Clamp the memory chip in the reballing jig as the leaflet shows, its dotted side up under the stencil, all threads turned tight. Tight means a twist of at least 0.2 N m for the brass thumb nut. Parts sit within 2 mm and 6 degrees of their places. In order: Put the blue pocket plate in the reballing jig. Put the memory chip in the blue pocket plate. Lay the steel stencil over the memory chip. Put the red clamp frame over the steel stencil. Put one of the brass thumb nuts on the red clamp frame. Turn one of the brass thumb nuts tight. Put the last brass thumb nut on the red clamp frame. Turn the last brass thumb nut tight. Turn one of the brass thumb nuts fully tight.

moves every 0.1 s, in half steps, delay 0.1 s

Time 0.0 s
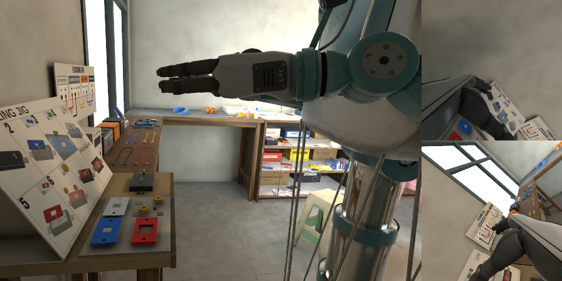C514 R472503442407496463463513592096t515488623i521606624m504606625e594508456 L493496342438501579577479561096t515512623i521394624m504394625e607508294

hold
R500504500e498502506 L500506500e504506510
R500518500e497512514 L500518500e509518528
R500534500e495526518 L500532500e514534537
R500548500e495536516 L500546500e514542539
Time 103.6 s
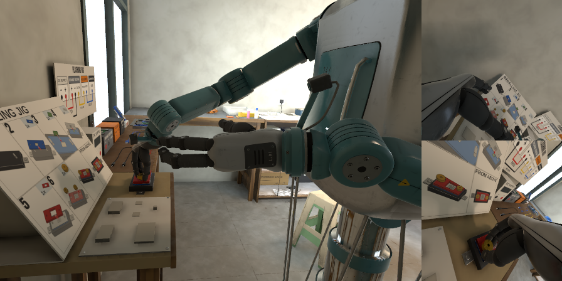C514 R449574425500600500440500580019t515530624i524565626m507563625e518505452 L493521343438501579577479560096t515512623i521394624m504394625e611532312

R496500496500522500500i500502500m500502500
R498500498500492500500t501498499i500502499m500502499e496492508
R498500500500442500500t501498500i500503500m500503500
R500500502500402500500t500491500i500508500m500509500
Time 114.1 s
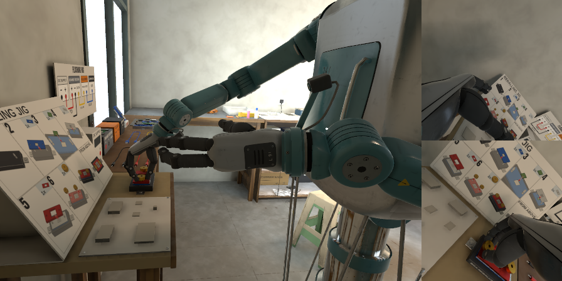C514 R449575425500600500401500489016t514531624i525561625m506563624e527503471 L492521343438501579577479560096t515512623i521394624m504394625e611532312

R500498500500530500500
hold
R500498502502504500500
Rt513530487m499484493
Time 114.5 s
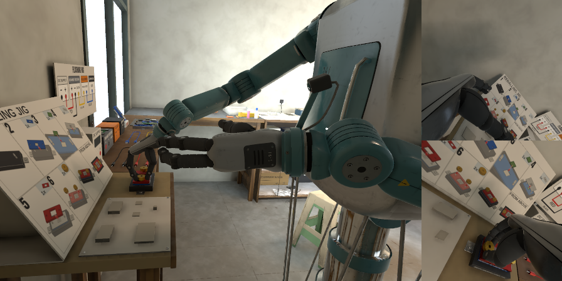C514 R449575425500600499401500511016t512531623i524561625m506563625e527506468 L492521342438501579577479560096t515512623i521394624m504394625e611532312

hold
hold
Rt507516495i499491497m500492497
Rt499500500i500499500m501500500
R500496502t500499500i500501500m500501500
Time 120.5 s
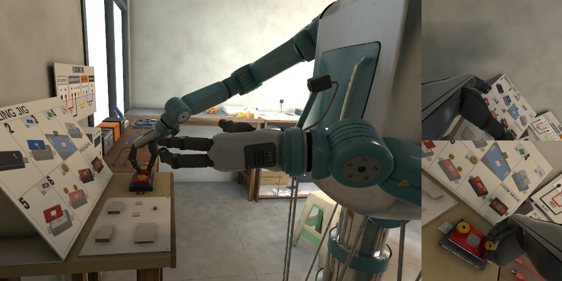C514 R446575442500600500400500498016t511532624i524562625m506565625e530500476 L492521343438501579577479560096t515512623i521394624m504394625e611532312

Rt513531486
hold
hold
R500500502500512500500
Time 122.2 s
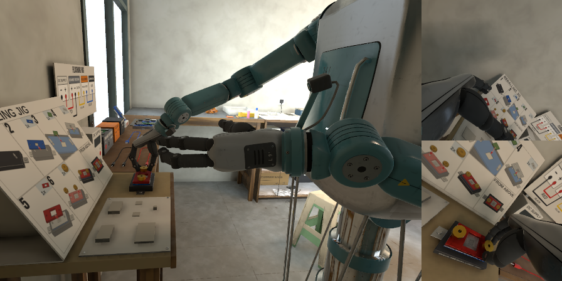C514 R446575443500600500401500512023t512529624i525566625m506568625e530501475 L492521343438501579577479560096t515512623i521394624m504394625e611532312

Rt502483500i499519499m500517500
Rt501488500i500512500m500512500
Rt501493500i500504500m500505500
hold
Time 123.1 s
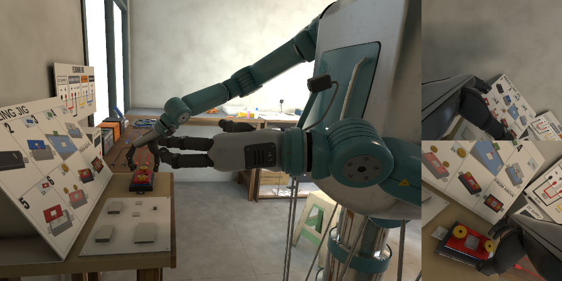C514 R446575442500600500401500512060t515509624i524584625m506585625e529501475 L492521343438501579577479560096t515512623i521394624m504394625e611532312

R502494500
R500486500
R500474500
R508460498500496504500
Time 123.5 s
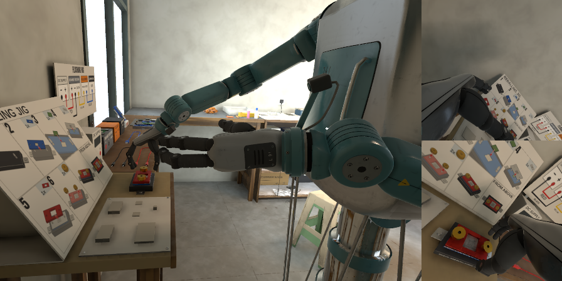C514 R446573443500600500401500512060t515509624i524584625m506585625e529500476 L492521343438501579577479560096t515512623i521394624m504394625e611532312

R522450497501492514500
R538446494499488522500
R548450492499486528500
R554454490499484530500
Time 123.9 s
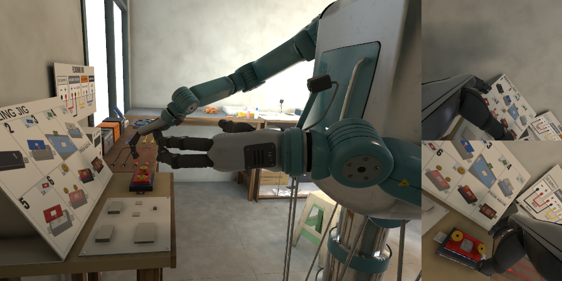C514 R450563442491600500401491507060t515509624i524584625m506585625e535497483 L492521343439501579577479560096t515512623i521394624m504394625e611532312

R558458488499482530500
R560458487499482530500
R560458487499484530500
R554462490499484528500
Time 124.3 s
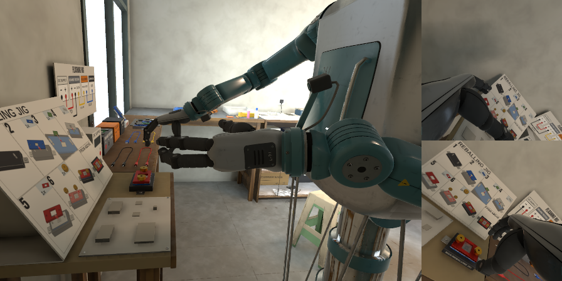C514 R461554439469595497405469495060t515509624i524584625m506585625e548494493 L492521343439501579577479560096t515512623i521394624m504394625e611532312

R544470490499486524500
R530480495499490516500
R514492497
hold
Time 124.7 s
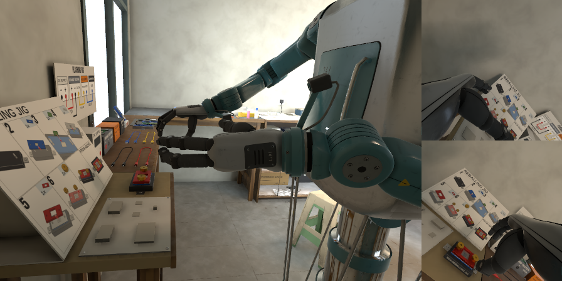C514 R470546437454588493413453486060t515509624i524584625m506585625e558491498 L493521343439501579577479560096t515512623i521394624m504394625e611532312

hold
hold
hold
hold
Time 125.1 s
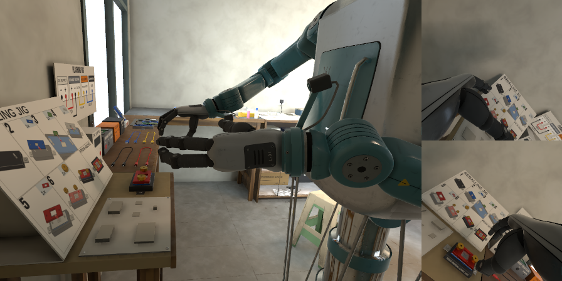C514 R470546437454588492413453486060t515509624i524584625m506585625e558491498 L492521343438501579577479560096t515512623i521394624m504394625e611532312

hold
hold
hold
hold
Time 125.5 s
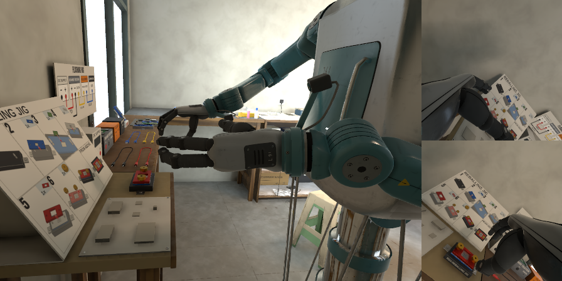C514 R470546437454588492413453486060t515509624i524584625m506585625e558491498 L492521343438501579577479560096t515512623i521394624m504394625e611532312

done
